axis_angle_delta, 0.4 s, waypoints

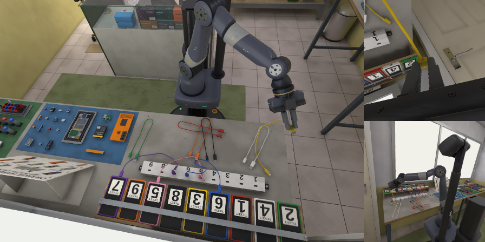R 466 431 251, 62 36 -70, -29 93 23, 15. Base. Camera 892 130 908, -52 -14 -84, -14 99 -8

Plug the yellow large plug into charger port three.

position: -4.4 -2.0 15.8; rotation: 0.81 0.12 -0.57 20.2; gripper: 0.0
